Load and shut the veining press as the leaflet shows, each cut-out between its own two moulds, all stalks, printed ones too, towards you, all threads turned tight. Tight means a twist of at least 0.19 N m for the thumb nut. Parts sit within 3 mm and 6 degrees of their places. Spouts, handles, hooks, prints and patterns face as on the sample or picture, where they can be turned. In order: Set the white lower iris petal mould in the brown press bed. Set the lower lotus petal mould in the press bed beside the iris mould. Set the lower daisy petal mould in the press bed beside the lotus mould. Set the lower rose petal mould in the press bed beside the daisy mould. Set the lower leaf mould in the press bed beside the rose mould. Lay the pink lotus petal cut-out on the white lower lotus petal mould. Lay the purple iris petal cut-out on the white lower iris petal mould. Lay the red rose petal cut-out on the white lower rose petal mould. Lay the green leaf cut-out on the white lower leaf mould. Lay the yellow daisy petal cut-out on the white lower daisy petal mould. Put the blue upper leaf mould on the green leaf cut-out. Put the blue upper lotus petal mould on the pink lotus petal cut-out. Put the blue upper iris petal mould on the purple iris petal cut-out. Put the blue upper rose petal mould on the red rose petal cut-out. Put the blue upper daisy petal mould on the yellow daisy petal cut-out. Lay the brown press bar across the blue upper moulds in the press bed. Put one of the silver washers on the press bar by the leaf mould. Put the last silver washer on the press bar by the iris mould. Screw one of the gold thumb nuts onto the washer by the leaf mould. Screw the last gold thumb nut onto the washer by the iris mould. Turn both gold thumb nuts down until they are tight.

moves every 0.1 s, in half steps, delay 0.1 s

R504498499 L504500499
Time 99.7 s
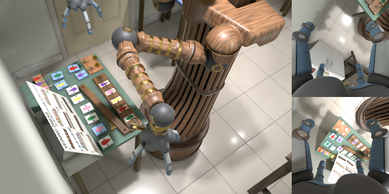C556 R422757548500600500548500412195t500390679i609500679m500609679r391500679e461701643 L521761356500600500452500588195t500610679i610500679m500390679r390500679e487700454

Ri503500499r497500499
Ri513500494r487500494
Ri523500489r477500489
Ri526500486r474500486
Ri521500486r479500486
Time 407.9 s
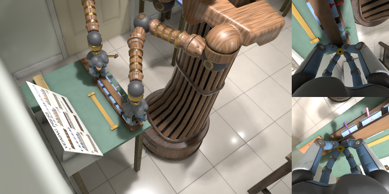C556 R443826510501600500424501435021t500479677i519495677m506520678r480507678e432713604 L500826429500600500566500575020t500520678i520494678m492480678r481507678e509747532

Ri482514490m487481489r519484489 L501498498500572500500t499486492i480515488m516521487r520483488
Ri483515490r519482489 L502498500500532500500
Ri483516489m486481489 Lt499486492i480516488m516521487r520483488
Ri483517489m485481489r519481488
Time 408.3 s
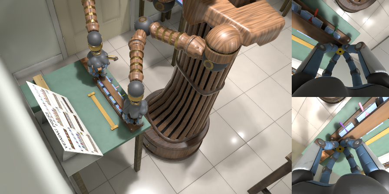C556 R443826510501600500421501438020t500480677i518494677m506519677r480507678e432713604 L500826429500600500590500543020t500520678i520496678m494480678r481505678e510750532

Lt499486492m517521487r520484488
hold
Rt501513493m484482489r520482488
hold
R500496502500504502500 Lt499486492
Lt499486492
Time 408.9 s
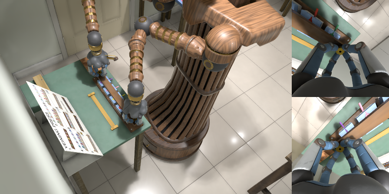C556 R443826510501600500421501438020t500480677i518495677m505519677r479507678e432713604 L499826429500600500590500544021t500520678i520497678m496480678r480504678e510750532

Lt499486492
Lt499486492
R500496502500510500500 L502498500500510500500t499486492
R500496502500530500500 L502498500500524500500t499486492e499504496
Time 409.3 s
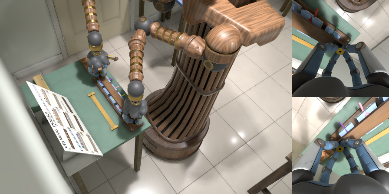C556 R443826510500600500420500440020t500480677i518494677m505519677r479507678e432713604 L499826429501600500591500542021t500520678i520497678m496480678r480504678e510750532

R500496502500548500500 L502498501500530502500t498485492
R500496502500552500500 L502498501500522502500t498485492r521485487
R500496502500548500500 Lt498485492
R500496502500546500500e501504504 Lt498485492
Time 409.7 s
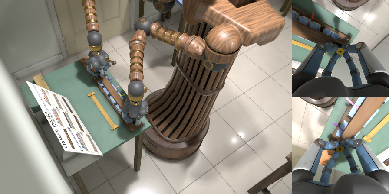C556 R443826510500600500405500469020t500479678i517504677m506518677r479508678e432715605 L499826429500600500595500530021t500521679i520497678m496480678r480504678e510751532

R503496505500540500500t501514492i487506492m483484490 Lt498485492
R505496505500524500500 Lt498485492
Rt501517491i491495496m493486492 Lt498485491
Rt501517490i492493496m494487492 Lt498485491
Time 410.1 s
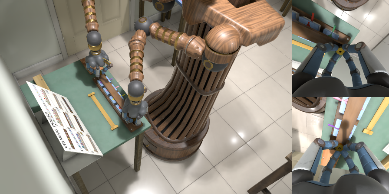C556 R442826510500600499401500486021t500476679i515510675m497517677r482508677e433715606 L499826429500600500595500530021t500521678i520497678m496480678r480504679e510751532

Lt498485492
Rt500512494i495496498m496492496r512490494 Lt498485492
R511498502502500500500t500503499i499499499m499498499r503497499 Lt498485492
R510498500502494500500t500499500i501500500m500501500r499500500 Lt498485492
R508498500500482500500t500498500i501500500m499501500r498499500 Lt498485492
R506498501500464500500t500498500i502499500m499501499r498498499 Lt498485492
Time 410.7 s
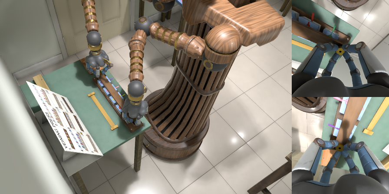C556 R442826510501600500402501483025t500475679i516512675m498520677r480510677e432715605 L499826429500600500595500530021t500521679i520497678m496480678r480504679e510751532

R506498501500438500500t500497500i502499500m499501499r498498499e499492494 Lt498485492
R506498501500416500500t500495500i509496501m500507500r492496500 Lt498485492
R506498499500406500500i512495502m502510501r491494501e499490494 Lt498485492
R504500499500404502500i512489503m503511502r493494502 Lt498485491
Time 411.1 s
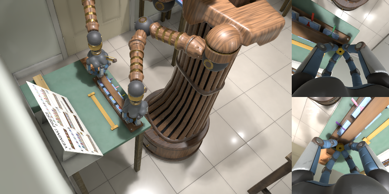C556 R443826510501600500422500437034t500471679i522510676m497524677r475506677e432713604 L499826429500600500595500530021t500521679i520497678m496479678r480504679e510751532

R502498500500406502500i506492502m502505501e500490490 Lt498485492
R502498500500408500500i502495502m501501501r499498501 Lt498485492
R502498500500432500500i500498501 Lt498485492
R502498500500470500500r499499500 Lt497485491
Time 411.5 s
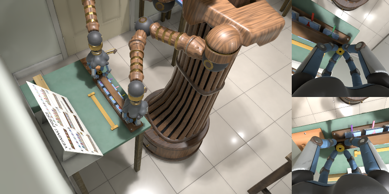C556 R443826510500600500480500402042t500470679i531501679m500531679r470501679e433711604 L499826429500600500595500530021t500521679i520497678m496479678r480504679e510751532

Lt497485491i480514488
Lt497485492
Rm500499500 Lt497485492
Rt500505500i495500500m500495500r504500500 L502498500502514500500t497485492
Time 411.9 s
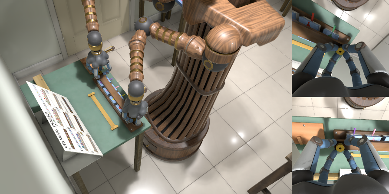C556 R443826510500600500486500401042t500469679i530500679m500531679r469500679e432711603 L499826429500600500595500530021t500521678i520497678m496479678r480504679e510751532

R504500499500504500500 L502498500502528500500t497485492
R504500499500512502500t500505500i495500500m500495500r504500500e499496494 L502498500500530500500t497485491
R502498501500522502500t500505500i495500500m500494500r505499500 Lt497484491
R502496501500546500500t500505500i495500500m500494500 Lt497485491i478516487
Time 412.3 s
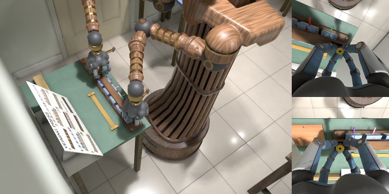C556 R443826510500600500478500403030t500476679i525500679m500525679r474500679e432711603 L500826428500600500599500517021t500520678i522496679m496480678r481504678e510753532

R502498500500576500500t500505500i494500500m500494500r505500500e499512502 L501498504t497485492
R502500500500592500500t500499500i494500500m500497500r505500500 Lt497485492
R502498500500596500500i499500499m500499499r505500500e499512504 Lt497485492
R502498500500596500500t500506497i494501496m499493496r505499497 Lt497485492
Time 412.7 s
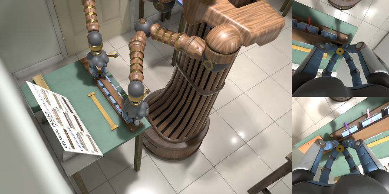C556 R443826510500600500424500435026t500476679i521498680m501522680r477502680e432713604 L499826428500600500599500517021t500521679i522498679m499479678r481501678e510753532

R502498500500596500500t500513494i486503492m498484492r513497492e499512504 Lt497484491m512521487r519488488
R504498501500590500500t500518491i477503487m498477487r521495487 Lt497484491
R504498499500556500500i477503487m498477487r522494487 Lt497484491
Rm495477487r520493489 Lt497485491
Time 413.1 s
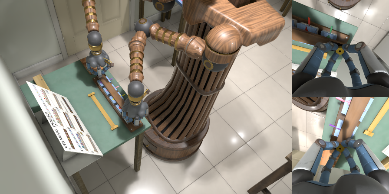C556 R443826510500600500401500489021t500480678i520497678m504520679r480504678e432715605 L499826428500600500599500516021t500521679i522498679m499479678r481501678e510753532

Ri478506487m493478487r519491489 Lt497484491
Ri478507487m492478487 Lt497484491
Rt500512494i483504491m496483491r515493492 Lt498488494i482504491m504516492r515496492
R504496499500502500500t500504498i494502497m498494497r505497497 Lt499496498i494504497m503506497r505497497
Rt500499500i501500500m500501500r499500500 Lt500501500i501500500m501500500r499500500
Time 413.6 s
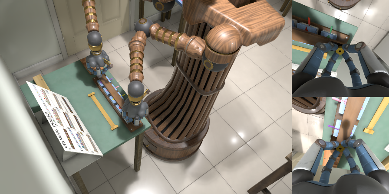C556 R443826510501600500400501490021t500479679i520496679m505520679r480504678e432715605 L499826429500600500599500516022t500521679i522498679m498479679r480502678e510753532

R504498499t500499500i501500500m500501500r499500500 Lt500501500m501499500r499499500
Rt500498500i502500500m500501500r499500500 Lt500501500i502501500m502498500r499499500
Rt500498499m499502499r498499499 Lt500502499i503501500m502498499r499498499
Rt500495500i506501500m498506500r494499500 Lt500506499i506501500m502495499r495498499
